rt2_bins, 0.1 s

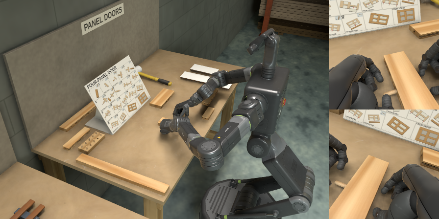R 419 116 16, 0 41 -91, 100 -2 0, 17, tips 15 24 125, 15 69 125, 7 44 74, -10 40 66, -22 39 59. L 423 215 24, 0 -56 -83, -100 1 0, 14, tips 18 -27 106, 17 -68 107, 6 -43 74, -10 -40 66, -21 -39 60. Base. Camera -135 1474 1100, 35 -74 -57, -90 -44 1

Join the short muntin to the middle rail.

0 128 128 128 128 128 128 209 128 128 128 128 128 128 128 128 128 128 128 128 128 128 128 128 130 135 128 128 128 217 128 128 128 128 128 128 128 128 128 128 128 128 128 128 128 128 128 128
